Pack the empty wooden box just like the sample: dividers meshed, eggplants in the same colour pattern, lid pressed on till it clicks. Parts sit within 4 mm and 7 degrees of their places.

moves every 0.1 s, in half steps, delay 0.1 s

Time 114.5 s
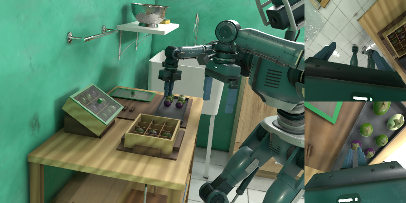C516 R529612671499600500583500556014e590555714 L555565493499600500460500592110e623526466

R501530501
R501518501
hold
hold
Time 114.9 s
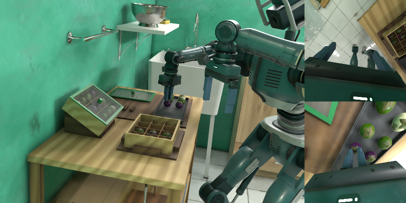C516 R529618672499600500583500556014e590554714 L555565493499600500460500592110e623526466

R500500500500500500486
R500498500
hold
hold
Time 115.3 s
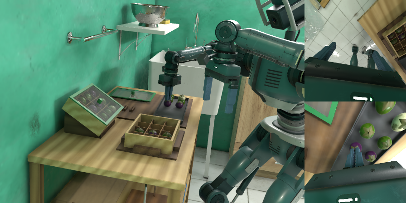C516 R529617672499600500583500556003e590554714 L555565493499600500460500592110e623526466

hold
R499496499
R499478496
R496458484
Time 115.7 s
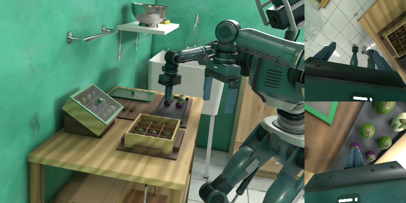C516 R529617671500600500583500556002e590554714 L555565493499600500460500592110e623526466

R492458453
R487468419
R485478402
R484482395
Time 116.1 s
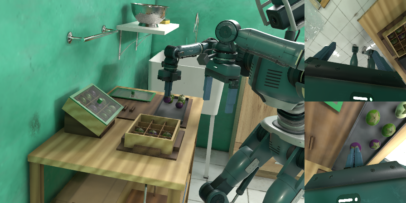C516 R527609660499600501583500556002e583552713 L555565493499600500460500592110e623526466

R483484393
R483484390e410454442
R484484392
R483482393
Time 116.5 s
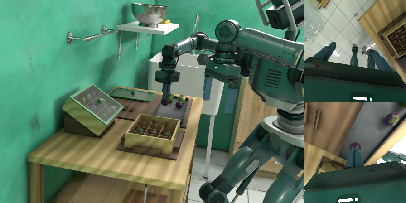C516 R524605637500600501583500556002e563543703 L555565493499600500460500592110e623526466

R484486392499500499500
R483486390
R483486390
R483490393
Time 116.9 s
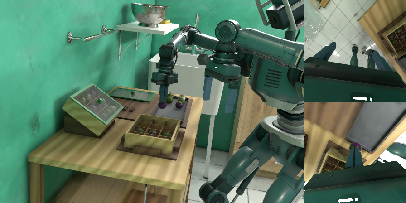C516 R520602614500600501583499556002e546535685 L555565493499600500460500592110e623526466

R483494390e453478399
R483498390
R484500392
R484504395
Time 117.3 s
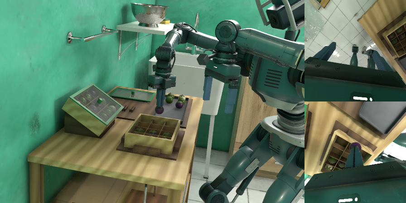C516 R516601591500600501583499556002e536531664 L555565493499600500460500592110e623526466

R485520407
R488536429
R493550460
R496556487499500501500
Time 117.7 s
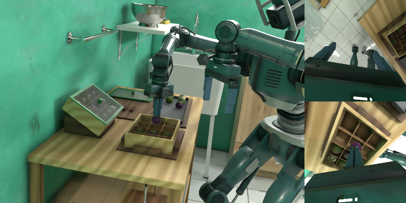C516 R513606574501600501583499556002e532534645 L555565493499600500460500592110e623526466

R499550501
R500536503
R501520501
R500506500
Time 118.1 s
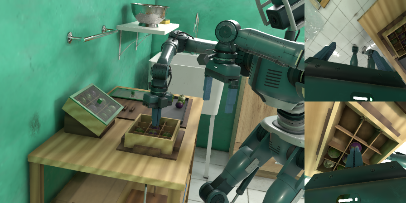C516 R513615573500600500583500556002e531539642 L555565493499600500460500592110e623526466

hold
hold
R500500500500500500512
hold
hold
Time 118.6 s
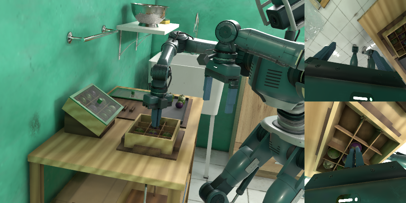C516 R513616573500600500583500556010e531540642 L555565493499600500460500592110e623526466

hold
R500488503
R503468509e504476513
R509460530
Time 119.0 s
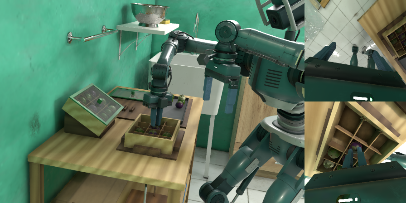C516 R513615573500600500583500556014e531539642 L555565493499600500460500592110e623526466

R519470562
R528486589
R532496599
R533500603
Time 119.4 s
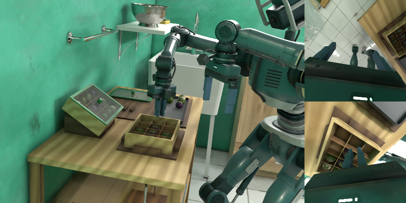C516 R518609587500600500583500556014e533535655 L555565493499600500460500592110e623526466

R532502604
R533502603
R532500602
R533502603e563510594
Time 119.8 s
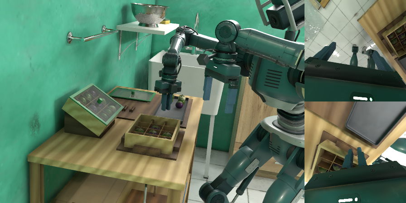C516 R524609606500600499583501556014e541536677 L555565493499600500460500592110e623526466

R533502603e573516593
R533502603
R532502604
R533502603
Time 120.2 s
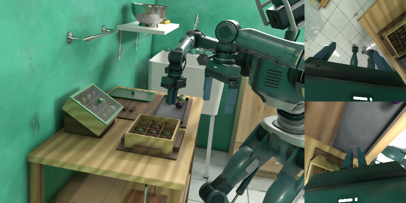C516 R532609631500600499583501556014e557540697 L555565493499600500460500592110e623526466

R533500603
R532500602
R529500596
R525502586
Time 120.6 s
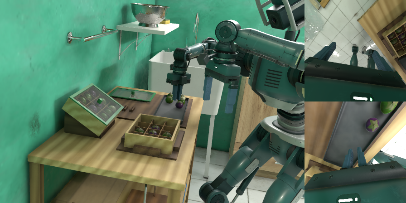C516 R538610649500600499583501556014e580551712 L555565493499600500460500592110e623526466

R520502574
R518500560e563526507
R514500547e549522503
R510500531
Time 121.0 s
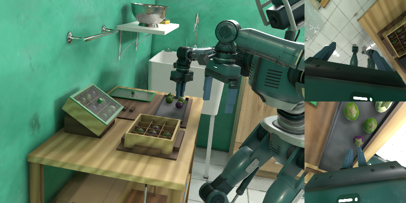C516 R544610666500600500583500556014e598558715 L555565493499600500460500592110e623526466

R504500516
hold
hold
hold
R500518497
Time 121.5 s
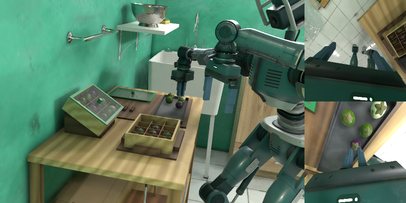C516 R545610669500600500583500556014e603560716 L555565493499600500460500592110e623526466

R500534497
R500538500
R500532500
R500518500
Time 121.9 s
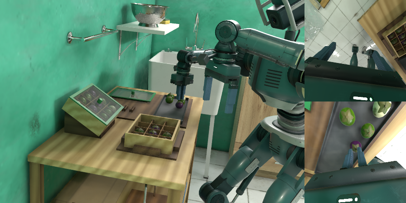C516 R545615669500600500583500556014e602559716 L555565493499600500460500592110e623526466

hold
hold
R500498500500500500486
hold
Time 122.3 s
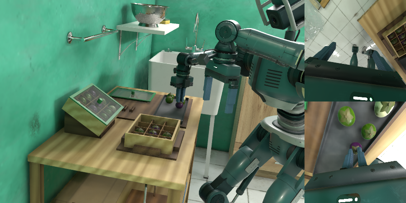C516 R545618669500600500583500556014e602559716 L555565493499600500460500592110e623526466

hold
hold
hold
R500496500
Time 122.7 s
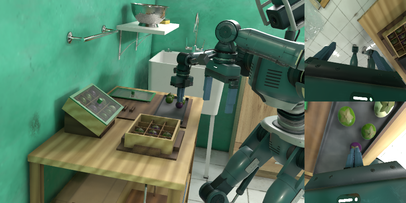C516 R545617669500600500583500556002e602559716 L555565493499600500460500592110e623526466

R497476494e497506500
R492458486e480504496
R476458457
R462470426
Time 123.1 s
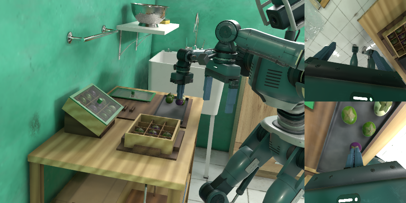C516 R544613667500600500583500556002e601560716 L555565493499600500460500592110e623526466

R452478408
R451484403
R450484402
R448486401
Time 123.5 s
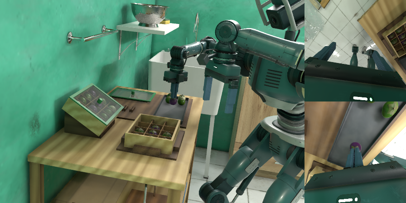C516 R535607650500600501583500556002e578550711 L555565493499600500460500592110e623526466

R447484402e401448431
R447484402e409450423
R447484402e418454415
R450486402e428464411
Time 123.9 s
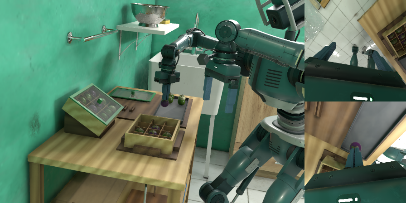C516 R524604629500600500583499556002e555539696 L555565493499600500460500592110e623526466

R450486402e437472409
R448488401e443480403
R447494402e452486405
R450502405e458496402
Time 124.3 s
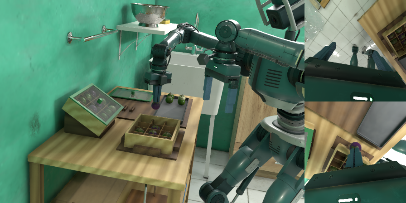C516 R511601606501600500583499556002e541532676 L555565493499600500460500592110e623526466

R456518415e468506413
R464536432
R479552462
R492556488
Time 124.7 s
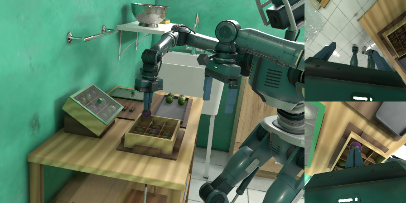C516 R503606590501600500583499556002e533533656 L555565493499600500460500592110e623526466

R499550501
R500538503
R500522503
hold
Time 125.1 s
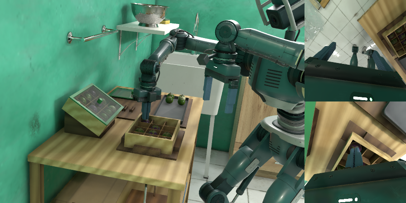C516 R502615589500600500583500556002e532538654 L555565493499600500460500592110e623526466

R500500500
hold
R500500500500500500512
hold
hold
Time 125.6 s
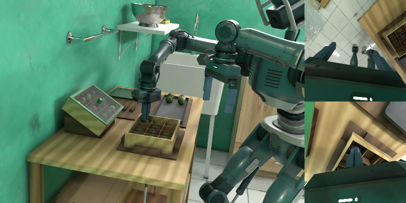C516 R502616589500600500583500556003e532539654 L555565493499600500460500592110e623526466

hold
R500496500
R503478506
R504460516
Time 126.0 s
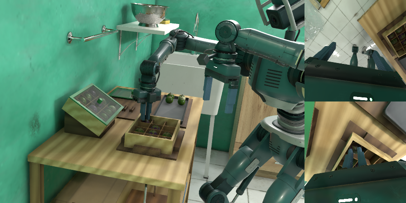C516 R502616589500600500583500556014e532539654 L555565493499600500460500592110e623526466

R513464546
R521478579
R529492599e533494592
R530498603e542498595
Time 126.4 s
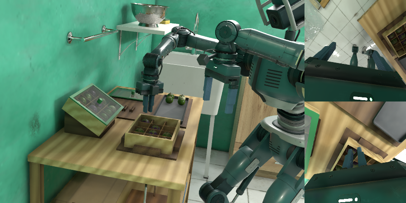C516 R505609598500600500583500556014e535536664 L555565493499600500460500592110e623526466

R530502603e548506592
R532502604e556512593
R532502604
R532502604
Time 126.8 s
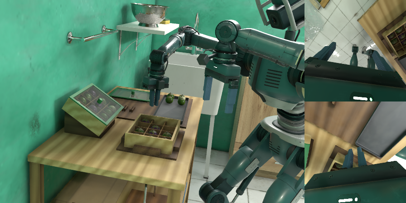C516 R511609617500600500583501556014e546536684 L555565493499600500460500592110e623526466

R530500606
R530500603
R530502603
R530502606
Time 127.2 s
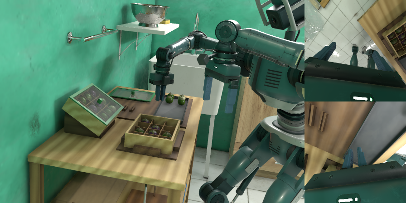C516 R518609642500600499583501556014e562543702 L555565493499600500460500592110e623526466

R530500606
R530500603
R529502599
R528502592e576540517
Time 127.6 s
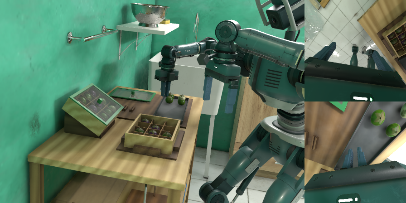C516 R525609664500600499583501556014e582552712 L555565493499600500460500592110e623526466

R524502579
R519502567
R515500554
R510500540
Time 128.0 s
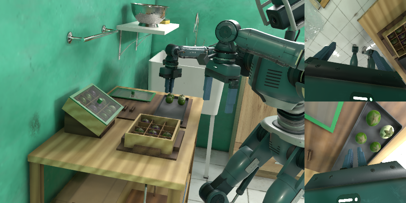C516 R530610681500600499583500556014e597559715 L555565493499600500460500592110e623526466

R506500521
hold
R500500500
hold
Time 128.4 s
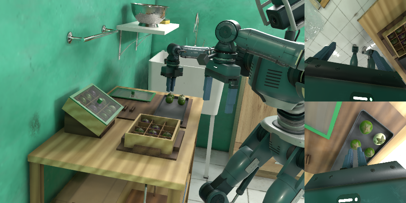C516 R532610686500600500583500556014e601560715 L555565493499600500460500592110e623526466

R500504500
R500516500
R503532500
R503536500
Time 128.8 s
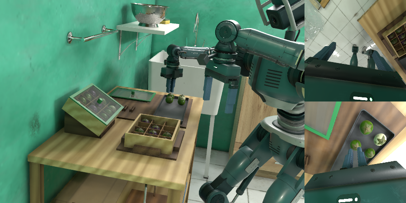C516 R532611686500600500583500556014e601560716 L555565493499600500460500592110e623526466

R501532501e501506499
R500518500
hold
R500500500
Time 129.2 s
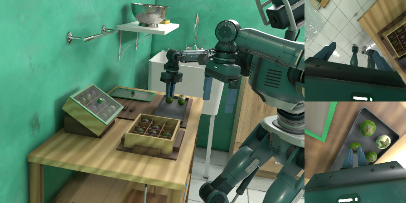C516 R532618686500600500583500556014e601560715 L555565493499600500460500592110e623526466

hold
R500500500500500500486
R500498500
hold
hold
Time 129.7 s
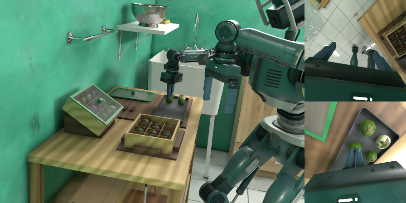C516 R532617686500600500583500556003e601560715 L555565493499600500460500592110e623526466

hold
hold
R499496499
R499476493
R499458482
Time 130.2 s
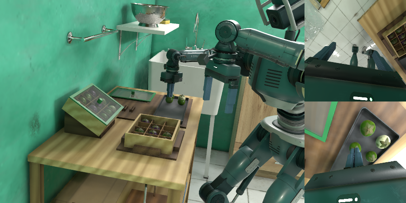C516 R532617686500600500583500556002e601560715 L555565493499600500460500592110e623526466

R499460449
R496470416e453484497
R495480395e435480492
R495486389e424474486
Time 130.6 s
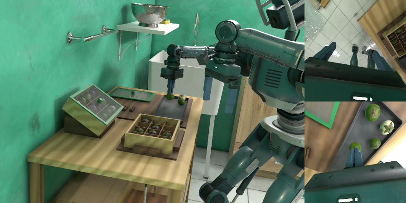C516 R532609674500600500583500556002e595558715 L555565493499600500460500592110e623526466

R496488387
R496486387
R496486387
R496488387
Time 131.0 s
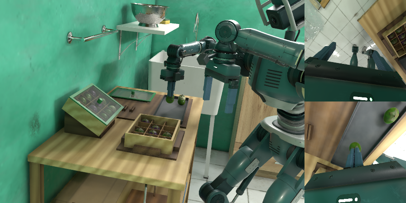C516 R531607653500600501583500556002e577550711 L555565493499600500460500592110e623526466

R496488387
R494486385e408448425
R496486387e417450419
R494486388e423458408
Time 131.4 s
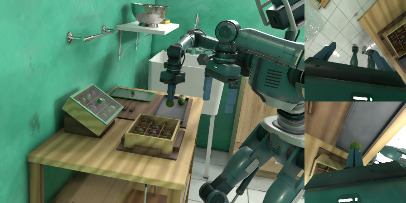C516 R529603626500600501583500556002e557539697 L555565493499600500460500592110e623526466

R496488387e431462403
R496492387
R494494385
R494498385
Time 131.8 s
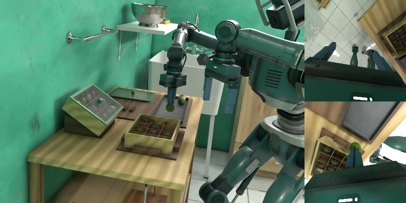C516 R528601602500600501583500556002e542531677 L555565493499600500460500592110e623526466

R496500387
R495504389e473494391
R495516401e481504403
R496532419e487514419
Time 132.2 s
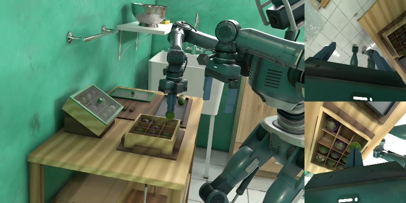C516 R527602579500600501583499556002e534529653 L555565493499600500460500592110e623526466

R496550455e492522450
R496558484
R500552500
R499538501
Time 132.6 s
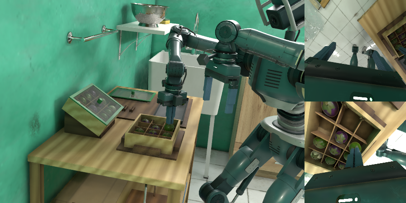C516 R527610570500600500583500556002e532533641 L555565493499600500460500592110e623526466

R499520501
hold
R501500501
hold
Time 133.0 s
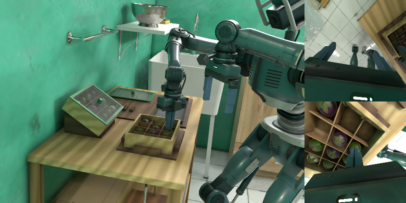C516 R527616570500600500583500556002e531536640 L555565493499600500460500592110e623526466

R500500500500500500512
hold
hold
hold
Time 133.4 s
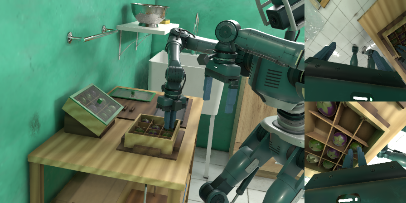C516 R527616571500600500583500556014e531536640 L555565493499600500460500592110e623526466

R501496501
R501478507
R502462517
R507464548
